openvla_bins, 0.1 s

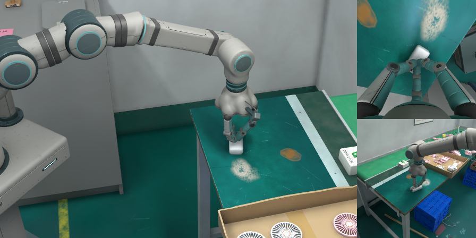R 174 50 1813, 5 78 62, -100 2 5, 0, tips 0 -8 179, 8 4 179, -6 4 179. Camera 1201, -3 -79 -61

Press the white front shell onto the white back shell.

130 122 124 128 128 128 0 128 128 128 128 128 128 128 128 128
